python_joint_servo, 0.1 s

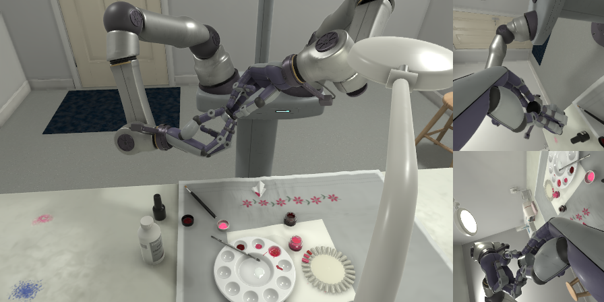R joints 21 53 108 -106 -84 160, 518 -114 968, -26 75 61, 55 63 -54, 21, tips 11 31 136, 24 66 138, 6 71 140, -11 28 71. L joints -12 48 78 -143 -76 -1, 506 -88 988, 24 -72 -65, 95 30 3, 20, tips 16 -34 136, 24 -72 138, 5 -69 136, -11 -28 70. Camera 1174 -88 1372, -80 -3 -60, -4 100 1
right.servo_j([0.359, 0.923, 1.882, -1.851, -1.467, 2.800])
right.gripper.move(0.021)
right.move_thumb(0.011, 0.031, 0.136)
right.move_index(0.024, 0.066, 0.138)
right.move_middle(0.006, 0.071, 0.140)
right.move_ring(-0.011, 0.028, 0.071)
left.servo_j([-0.212, 0.839, 1.365, -2.490, -1.327, -0.012])
left.gripper.move(0.020)
left.move_thumb(0.016, -0.034, 0.136)
left.move_index(0.024, -0.072, 0.138)
left.move_middle(0.005, -0.069, 0.136)
left.move_ring(-0.011, -0.028, 0.070)

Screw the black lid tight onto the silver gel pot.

right.servo_j([0.357, 0.919, 1.889, -1.849, -1.469, 2.795])
right.gripper.move(0.006)
right.move_thumb(0.018, 0.058, 0.128)
right.move_index(0.023, 0.050, 0.133)
right.move_middle(0.005, 0.054, 0.132)
left.servo_j([-0.213, 0.842, 1.366, -2.487, -1.319, -0.011])
left.gripper.move(0.005)
left.move_thumb(0.018, -0.042, 0.134)
left.move_index(0.024, -0.066, 0.137)
left.move_middle(0.005, -0.066, 0.136)
